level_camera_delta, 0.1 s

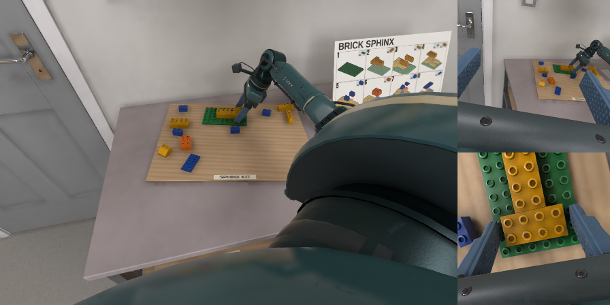R 37 458 636, -45 89 4, 7 -1 100, 75. L -369 58 -44, 10 7 99, 99 5 -10, 110. Base. Head -44 47. Camera 493, 0 73 69, 100 0 0

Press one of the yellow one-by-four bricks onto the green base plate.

R500497500500500500500 L500500500 B500500500 E500500
